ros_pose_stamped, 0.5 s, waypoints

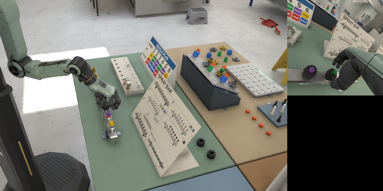R 239 -409 117, 0 0 -100, 47 -88 0, 49, tips 10 21 148, 31 89 150, 8 88 150, -13 49 79. Base. Camera -505 -1129 977, 66 44 -61, 58 -81 3
pose: {position: {x: 0.2394, y: -0.4085, z: 0.1173}, orientation: {x: 0.970, y: 0.241, z: -0.001, w: 0.000}}
gripper: {position: 0.0487}
thumb: {thumb_x: 0.0095, thumb_y: 0.0208, thumb_z: 0.1481}
index: {index_x: 0.0306, index_y: 0.0889, index_z: 0.1500}
middle: {middle_x: 0.0078, middle_y: 0.0883, middle_z: 0.1497}
ring: {ring_x: -0.0134, ring_y: 0.0488, ring_z: 0.0794}
base: {forward: 0.0000, left: 0.0000, turn_left: 0.000}

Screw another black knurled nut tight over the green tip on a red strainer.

pose: {position: {x: 0.2351, y: -0.3950, z: 0.1155}, orientation: {x: 0.971, y: 0.240, z: 0.000, w: -0.001}}
gripper: {position: 0.0459}
thumb: {thumb_x: 0.0199, thumb_y: 0.0231, thumb_z: 0.1488}
index: {index_x: 0.0313, index_y: 0.0893, index_z: 0.1497}
middle: {middle_x: 0.0078, middle_y: 0.0880, middle_z: 0.1496}
ring: {ring_x: -0.0133, ring_y: 0.0488, ring_z: 0.0795}
